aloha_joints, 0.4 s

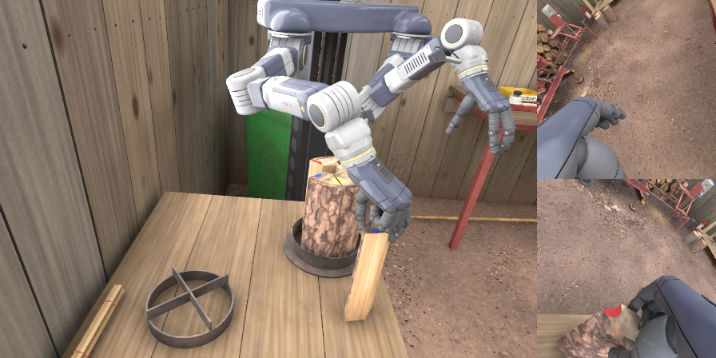R joints 33 83 -71 45 91 -67 -33, 690 -243 210, -1 0 -100, 78 63 -1, 25, tips 14 19 124, 15 73 125, 7 44 70, -10 40 62, -21 40 56. L joints -52 69 43 93 -57 -99 -8, 542 77 302, 0 0 -100, -99 -17 0, 96, tips 15 12 123, 21 -106 124, 4 -106 125, -13 -107 122, -28 -104 102. Torso joints 551. Base. Camera 1109 -599 586, -83 28 -48, 29 95 5
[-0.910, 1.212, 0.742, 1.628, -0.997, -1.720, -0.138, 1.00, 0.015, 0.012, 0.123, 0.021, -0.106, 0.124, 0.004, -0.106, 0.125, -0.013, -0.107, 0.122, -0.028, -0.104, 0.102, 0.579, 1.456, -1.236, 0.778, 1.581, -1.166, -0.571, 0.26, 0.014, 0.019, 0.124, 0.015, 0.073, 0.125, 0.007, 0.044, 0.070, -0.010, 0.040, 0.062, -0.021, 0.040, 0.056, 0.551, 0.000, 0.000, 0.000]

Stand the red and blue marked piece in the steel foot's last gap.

[-0.911, 1.215, 0.740, 1.629, -1.000, -1.723, -0.139, 1.00, 0.015, 0.012, 0.123, 0.021, -0.106, 0.124, 0.004, -0.106, 0.125, -0.013, -0.107, 0.122, -0.028, -0.104, 0.102, 0.651, 1.521, -1.201, 0.831, 1.650, -1.270, -0.636, 0.10, 0.017, 0.046, 0.117, 0.019, 0.046, 0.117, 0.007, 0.044, 0.066, -0.010, 0.041, 0.058, -0.021, 0.041, 0.053, 0.549, 0.000, 0.000, 0.000]
